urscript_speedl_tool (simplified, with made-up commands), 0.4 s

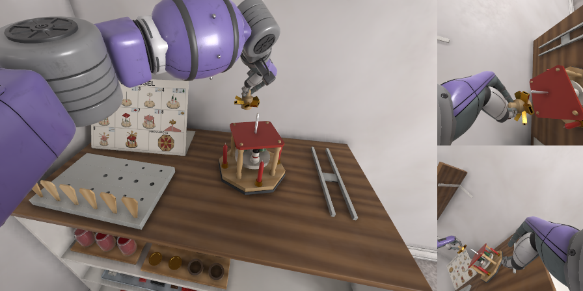R 504 298 185, -87 18 46, 47 -1 88, 15, tips 15 26 125, 15 68 126, 7 43 74, -10 41 66. L 86 205 540, -35 82 46, -80 0 -60, 4, tips 15 -33 124, 16 -59 125, 6 -45 63, -10 -43 56. Base. Head 9 36. Camera 1318, 0 59 81, 100 0 0

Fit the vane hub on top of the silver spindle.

right: speedl(in_tool([0.000, 0.000, 0.000, 0.00, 0.00, 0.00]), a=5)
right: rq_move(215)
right: set_thumb([0.000, 0.000, 0.000])
right: set_index([0.000, 0.000, 0.000])
right: set_middle([0.000, 0.000, 0.000])
right: set_ring([0.000, 0.000, 0.000])
left: speedl(in_tool([0.045, -0.072, -0.006, 0.01, 0.00, 0.02]), a=5)
left: rq_move(254)
left: set_thumb([0.000, 0.000, 0.000])
left: set_index([0.000, 0.000, 0.000])
left: set_middle([0.000, 0.000, 0.000])
left: set_ring([0.000, 0.000, 0.000])
set_base([0.000, 0.000, 0.000])
set_head([0.00, 0.00])
